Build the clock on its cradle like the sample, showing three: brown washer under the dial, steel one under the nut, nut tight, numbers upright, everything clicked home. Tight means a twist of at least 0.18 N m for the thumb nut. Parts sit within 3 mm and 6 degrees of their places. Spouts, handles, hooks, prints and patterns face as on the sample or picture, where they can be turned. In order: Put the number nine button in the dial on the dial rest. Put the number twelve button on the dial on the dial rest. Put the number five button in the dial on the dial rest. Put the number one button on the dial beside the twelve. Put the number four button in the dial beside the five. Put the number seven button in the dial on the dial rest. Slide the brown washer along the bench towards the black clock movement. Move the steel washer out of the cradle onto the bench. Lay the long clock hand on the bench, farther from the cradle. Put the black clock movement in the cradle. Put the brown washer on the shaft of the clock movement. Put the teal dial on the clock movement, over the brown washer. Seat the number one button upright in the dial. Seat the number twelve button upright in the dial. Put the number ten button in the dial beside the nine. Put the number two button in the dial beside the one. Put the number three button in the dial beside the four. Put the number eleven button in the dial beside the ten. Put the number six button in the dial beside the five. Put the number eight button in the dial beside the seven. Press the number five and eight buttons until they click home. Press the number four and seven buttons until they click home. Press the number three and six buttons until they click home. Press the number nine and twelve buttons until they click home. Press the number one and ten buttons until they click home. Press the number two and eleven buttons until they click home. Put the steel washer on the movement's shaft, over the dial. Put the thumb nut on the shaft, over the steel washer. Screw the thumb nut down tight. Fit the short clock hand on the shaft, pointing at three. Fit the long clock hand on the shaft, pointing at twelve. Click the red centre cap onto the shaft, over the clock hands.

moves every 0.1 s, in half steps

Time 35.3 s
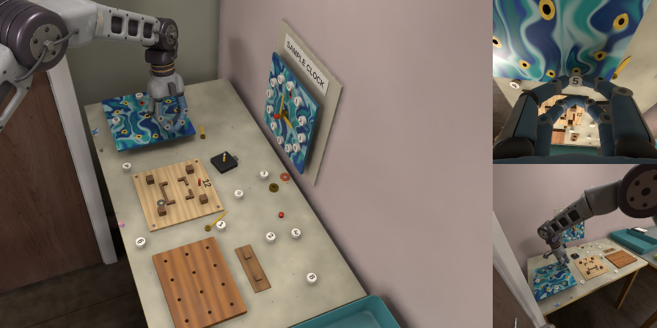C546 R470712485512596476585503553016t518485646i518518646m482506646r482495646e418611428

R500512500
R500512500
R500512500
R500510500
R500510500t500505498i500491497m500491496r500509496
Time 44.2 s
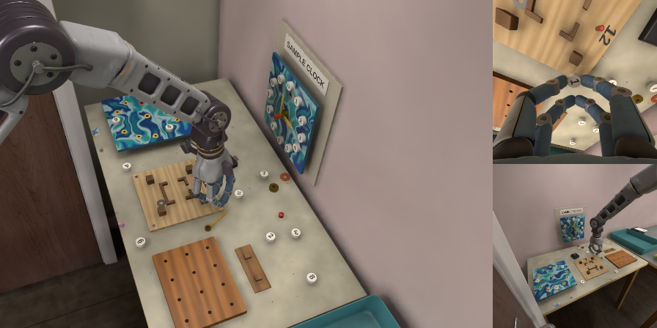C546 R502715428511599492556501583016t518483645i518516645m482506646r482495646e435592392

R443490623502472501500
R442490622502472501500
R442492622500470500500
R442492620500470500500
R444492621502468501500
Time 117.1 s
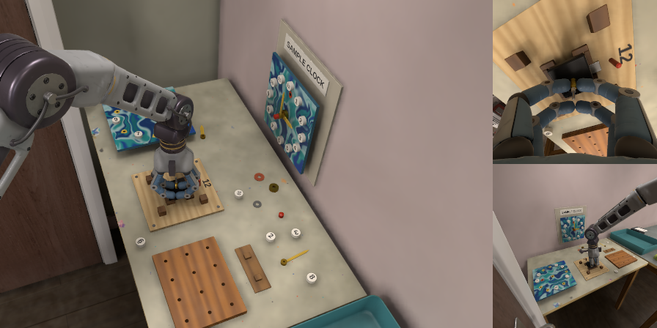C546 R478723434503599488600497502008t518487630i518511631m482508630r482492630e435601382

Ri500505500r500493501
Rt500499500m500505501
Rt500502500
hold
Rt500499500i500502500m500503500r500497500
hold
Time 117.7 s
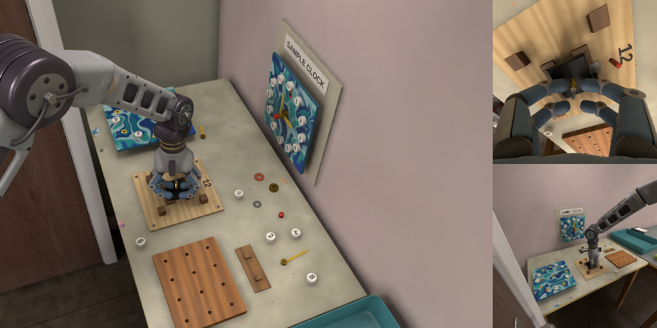C546 R478723434503599488600497502016t518484631i518516631m482516631r482484631e435601382

Rm500502500r500498500
hold
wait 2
R500488500500492500500
R500474500501480498500
R500450500499462496500
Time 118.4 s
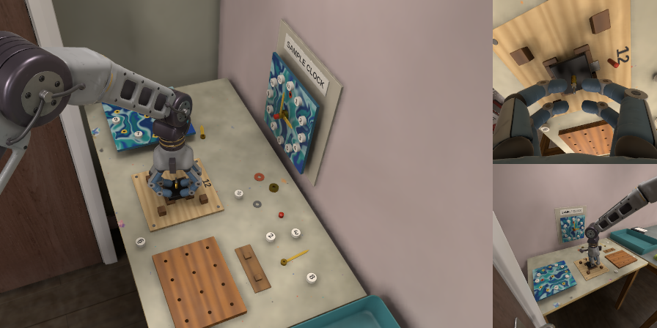C546 R479720434505599488599496511019t518483630i518517631m482517630r482483630e434600381

R504438501499446491500t500499500i500501500m500501500r500499500
R519438506497432489500t500495500i500505500m500505500r500495500
R534454513494426487500t500492500i500508500m500508500r500492500
R553472519490424486500t500492500i500508500m500508500r500492500
R564486523488422486500
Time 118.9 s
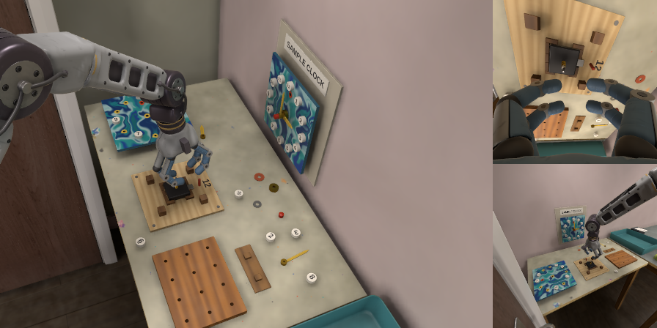C546 R487708437521597491575490566034t518474630i518525631m482525631r482475631e430594378

R574494524486422485500t500498500
R576496525484424484500
R581496528480426483500
R587498530480430483500
R597502538485448487500
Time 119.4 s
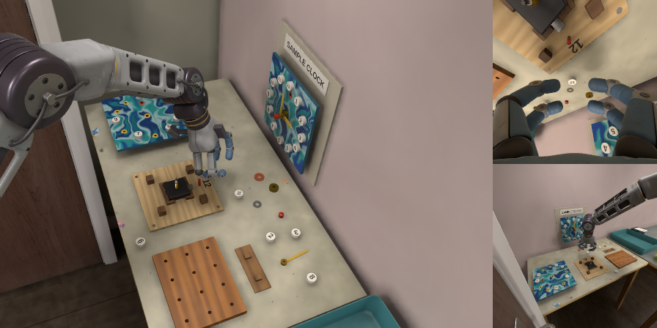C546 R508707444538592495520497598037t518473630i518526631m482527631r482474631e435600381

R605510540490470492500
R595524539495488496500
R577530534
R560538528
R551542523
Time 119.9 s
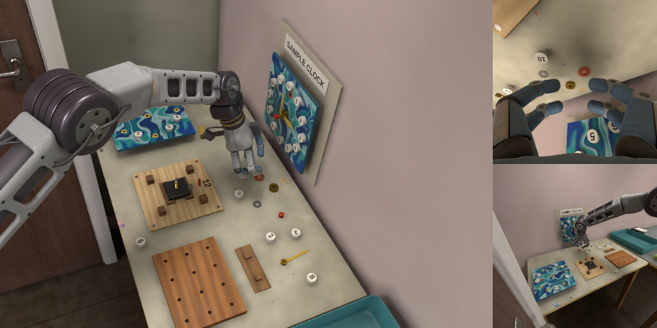C546 R528714452540591495512501599037t518473630i518526631m482527631r482474631e447619388

R546544519
R543544518
R533538515
R523528512
R513512506
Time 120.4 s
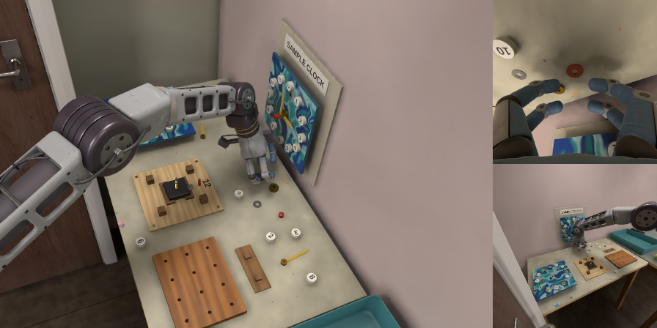C546 R537723456540591495512500599037t518473630i518526631m482527631r482474631e453634391

hold
R500498500
hold
hold
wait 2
R500502500
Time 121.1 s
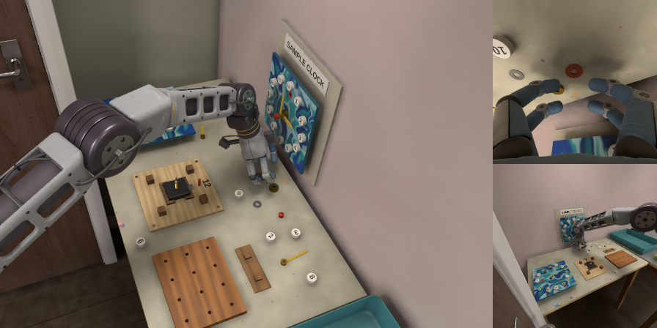C546 R537723456541591495512500599037t518473630i518526631m482527631r482474631e453635391

R500506500
R500510500
R501510498
R501510498
R501510498
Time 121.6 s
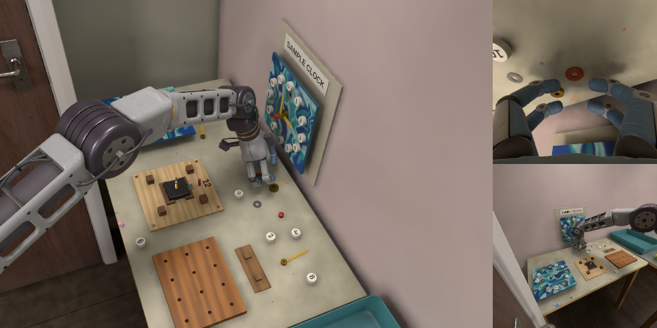C546 R537725456541591495512500599037t518473630i518526631m482527631r482474631e453636391

R500512500
R500512500
R500512500
R500508500
R500506500
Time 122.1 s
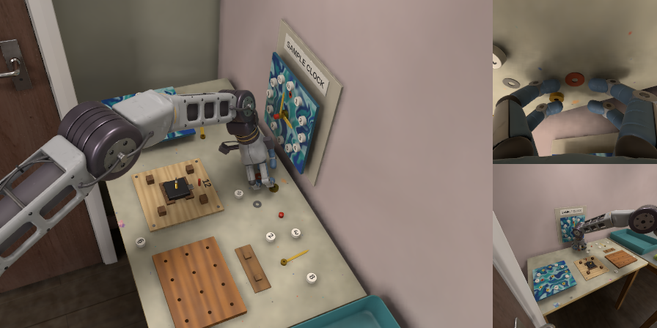C546 R537727456541591495512500599037t518473630i518526631m482527631r482474631e454638392

R502506501
R500506500
R500508500
R500500500
hold
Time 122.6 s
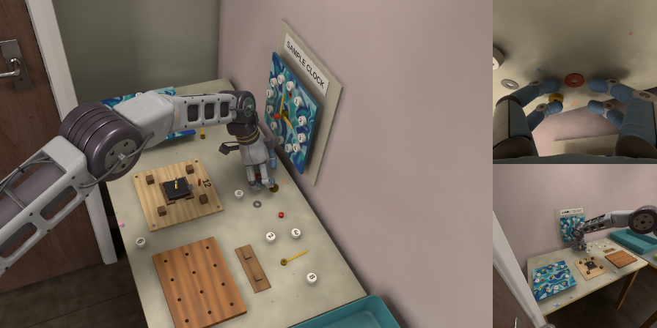C546 R537728456540591495512500599037t518473630i518526630m482527631r482474631e454638392

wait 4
Rt500505500i500497500m500497500r500503500
Rt500507500i500495500m500495500r500505500
Rr500505500
Ri500495500m500495500r500505500
Ri500495500m500495500r500505500
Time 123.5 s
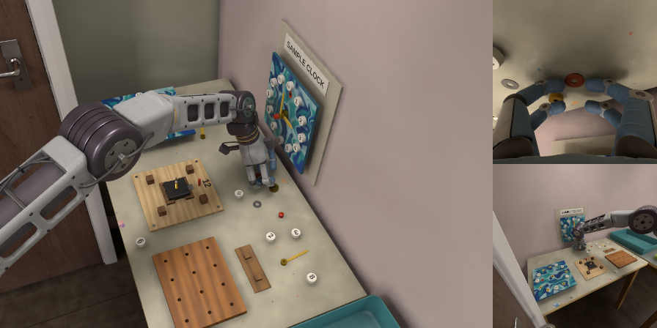C546 R537728456541591495512500599025t518480630i518521630m482522631r482479631e454638392

Rt500501500i500495500m500495500r500505500
Rt500502500i500495500m500495500r500505500
Rt500503500i500495500m500495500r500505500
Rt500499500i500501500m500495500r500505500
Rm500495500r500505500
